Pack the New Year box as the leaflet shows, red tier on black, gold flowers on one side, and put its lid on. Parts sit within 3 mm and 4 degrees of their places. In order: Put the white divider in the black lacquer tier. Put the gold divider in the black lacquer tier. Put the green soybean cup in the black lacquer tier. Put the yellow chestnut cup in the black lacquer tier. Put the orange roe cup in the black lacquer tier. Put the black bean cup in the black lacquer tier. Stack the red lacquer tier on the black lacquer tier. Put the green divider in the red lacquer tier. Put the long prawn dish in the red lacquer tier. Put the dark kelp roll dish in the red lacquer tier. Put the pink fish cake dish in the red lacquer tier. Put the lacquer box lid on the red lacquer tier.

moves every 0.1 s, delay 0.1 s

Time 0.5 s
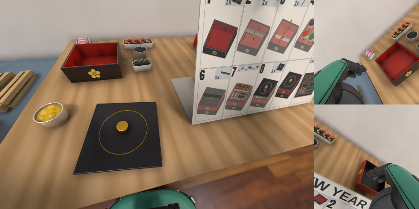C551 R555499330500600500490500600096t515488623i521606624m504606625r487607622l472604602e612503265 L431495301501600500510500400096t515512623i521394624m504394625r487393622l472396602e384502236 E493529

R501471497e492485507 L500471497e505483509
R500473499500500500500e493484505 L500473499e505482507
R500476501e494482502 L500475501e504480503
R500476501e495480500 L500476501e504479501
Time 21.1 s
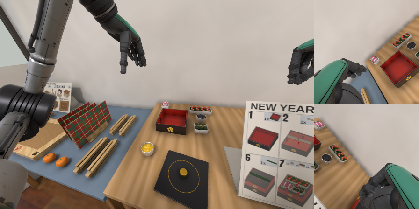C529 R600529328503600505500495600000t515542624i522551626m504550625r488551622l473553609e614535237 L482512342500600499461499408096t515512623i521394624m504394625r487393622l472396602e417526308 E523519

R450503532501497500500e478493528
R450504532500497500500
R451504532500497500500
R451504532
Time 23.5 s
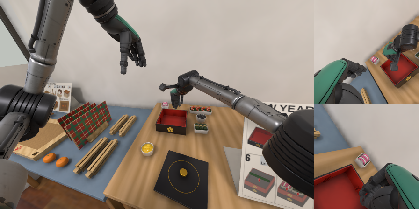C529 R522579379502600507479494598000t515542624i521551626m504550625r488551622l473553609e557537273 L482512342500600499461499408096t515512623i521394624m504394625r487393622l472396602e417526308 E523519

hold
hold
hold
hold
hold
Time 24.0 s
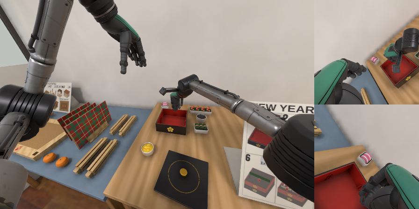C529 R522581380502600507479494598000t515542624i521551626m504550625r488551622l473553609e557537273 L482512342500600499461499408096t515512623i521394624m504394625r487393622l472396602e417526308 E523519

R500499499
hold
hold
R500499500
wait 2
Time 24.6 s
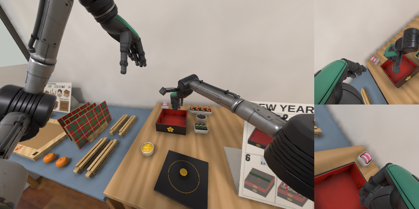C529 R522580380502600507479494598000t515542624i521551626m504550625r488551622l473553609e557537273 L482512342500600499461499408096t515512623i521394624m504394625r487393622l472396602e417526308 E523519

Rt501502500i500499500m500499499
Rt500491502i500512503m500495495r500497497l500499500
Rt500477503i499531503m502487477r502487485l504492494
Rt498462502i498543500m502490460r503484464l509483477
Rt501461499i495535497m501500459r502492455l507485460
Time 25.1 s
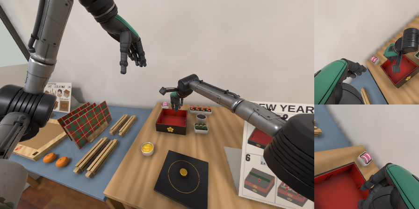C529 R522580380502600507479494598023t514520627i521579629m506537600r490536603l478543600e557537273 L482512342500600499461499408096t515512623i521394624m504394625r487393622l472396602e417526308 E523519

Rt501471497i495521496m500506475r500503467l501496461
Rt501481496i496513496r500505485l499504476
Ri498509497m500501497l499504491
Rr500501496l500501497
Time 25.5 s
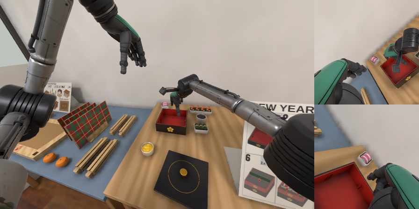C529 R522580380502600507479494598068t515489623i516602625m506543575r491538569l479539562e557537273 L482512342500600499461499408096t515512623i521394624m504394625r487393622l472396602e417526308 E523519

Rr499502497
hold
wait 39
R500489499t500508501i500496501
R500477499500501500500t500514501i500491501
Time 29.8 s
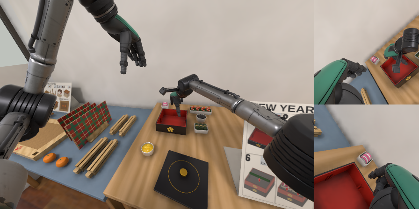C529 R522580380502600507479494598070t515488623i515603625m506543574r490540566l479539560e557537273 L482512342500600499461499408096t515512623i521394624m504394625r487393622l472396602e417527308 E523519

R502461498500502500500t500515500i500488501
R503452496499502500500t500512495i500494499
R507446492499502500500t500511488i500497498
R511446487500503500500t501511484i500495490
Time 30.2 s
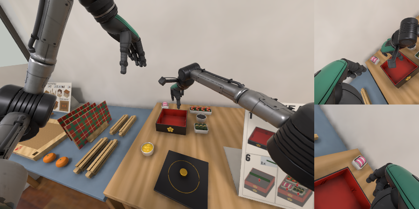C529 R523565379502600506482494598045t515507622i515590626m506543574r490540566l479539560e556528273 L482512342500600499461499408096t515512623i521394624m504394625r487393622l472396602e417526308 E523519

R519449480500503500500t501509487i500490483e532473491
R524454473500503500500i501490484e541474488
R530462467499503500500t500503498i500497493e548478482
R533470462499504500500i501496497e551482478
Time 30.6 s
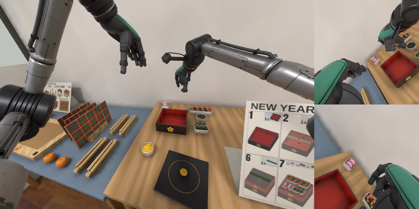C529 R531545370502600507486494599028t516517607i516578609m506543574r490540566l479539560e571519268 L482512342500600499461499408096t515512623i521394624m504394625r487393622l472396602e417526308 E523519

R537480459498504500500t500502500i500499500r500500499l500500499
R538487457498504501500t500505499i500496499m500500498r500500498l500500498
R539493457499503501500t500501500i500499500m500501500r501500500l500499500
R539497456499503500500t500499500i500499499r500500501
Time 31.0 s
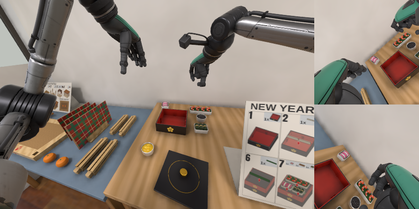C529 R545537354502600506491494599023t516521606i516575608m506543573r490540565l479539559e592516256 L482512342500600499461499408096t515512623i521394624m504394625r487393622l472396602e417527308 E523519

R540500456498502500500m500500501r500500501l500500501e542503464
R539500456498502500500
R540500456498502500500
R539500456499503500500
